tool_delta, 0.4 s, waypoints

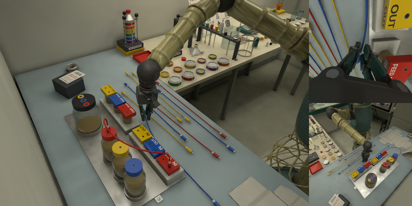R -34 675 761, -7 99 10, -97 -4 -23, 11. Camera 737, 1 63 78, 100 -1 0

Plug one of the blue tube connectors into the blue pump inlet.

R516486473486484549489
